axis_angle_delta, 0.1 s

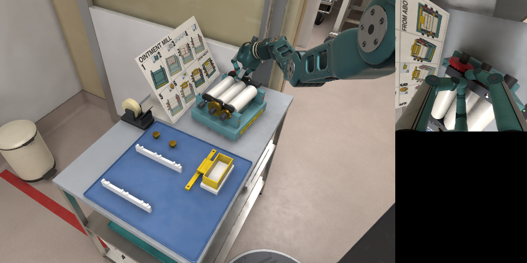R 696 -124 146, 37 14 -92, -85 -36 -40, 9, tips 0 4 138, 15 9 150, -15 8 150. Base. Camera -151 412 825, 64 -27 -72, -39 -92 0

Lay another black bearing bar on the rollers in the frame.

position: 0.0 0.0 -0.4; rotation: -0.25 0.97 0.03 0.1; gripper: 0.8; thumb: 0.0 -0.2 0.2; index: -3.0 -1.7 -2.3; middle: 3.1 -1.7 -2.4
base: 0.0 0.0 0.0
